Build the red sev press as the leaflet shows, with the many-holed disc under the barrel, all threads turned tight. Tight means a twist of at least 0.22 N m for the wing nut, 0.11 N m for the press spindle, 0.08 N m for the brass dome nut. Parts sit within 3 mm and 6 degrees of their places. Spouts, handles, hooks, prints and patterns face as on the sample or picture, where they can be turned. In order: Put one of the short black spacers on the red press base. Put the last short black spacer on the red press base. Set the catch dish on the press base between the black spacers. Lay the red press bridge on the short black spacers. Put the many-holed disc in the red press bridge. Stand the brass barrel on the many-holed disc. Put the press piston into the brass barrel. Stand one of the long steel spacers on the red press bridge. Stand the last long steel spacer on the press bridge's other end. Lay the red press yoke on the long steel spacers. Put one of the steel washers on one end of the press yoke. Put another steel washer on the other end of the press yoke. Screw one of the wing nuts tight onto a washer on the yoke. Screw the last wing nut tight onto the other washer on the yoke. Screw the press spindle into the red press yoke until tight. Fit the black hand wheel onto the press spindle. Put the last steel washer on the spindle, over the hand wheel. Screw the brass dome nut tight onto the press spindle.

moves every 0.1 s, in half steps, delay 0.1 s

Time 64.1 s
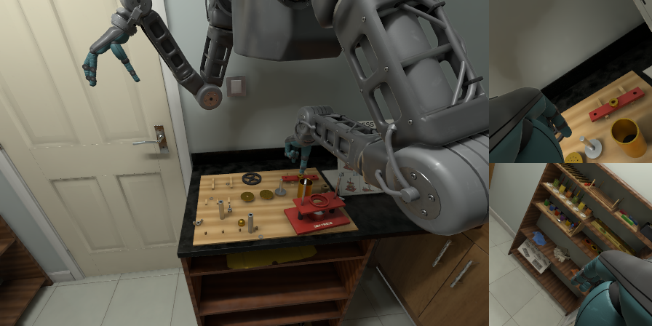C530 R401535425500600500406500465096t515488623i521606624m504606625r487607622e460558474 L539607416501600500517500401043t515492625i515413626m506456574r490460565e550545305

L447582540500506500500
L447584540
L447584540501504501500
L450584540501506501500
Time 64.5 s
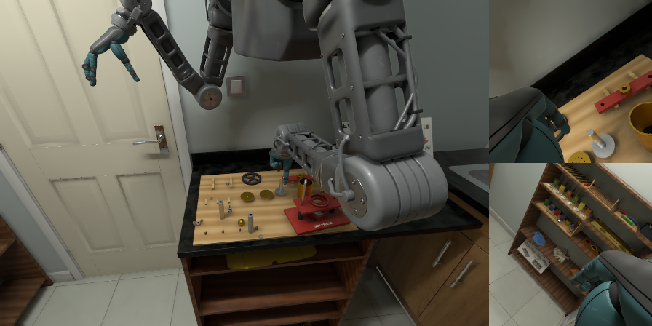C530 R401535425500600500406500465096t515488623i521606624m504606625r487607622e460558474 L528624424501600499513499401045t515495625i515412626m506456574r490460566e540553316

L451578536500506500500
L463560528
L476538519
L491520508
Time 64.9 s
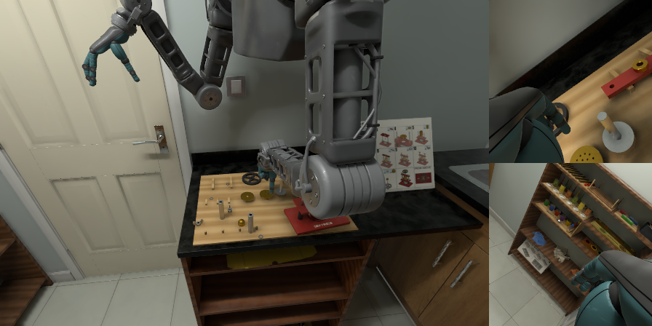C530 R401535425500600500406500465096t515488623i521606624m504606625r487607622e460558474 L519639431500600499510499401045t515495625i515412626m506456574r490460566e532558325

L497506503
hold
L500498500500502500500
L500500500
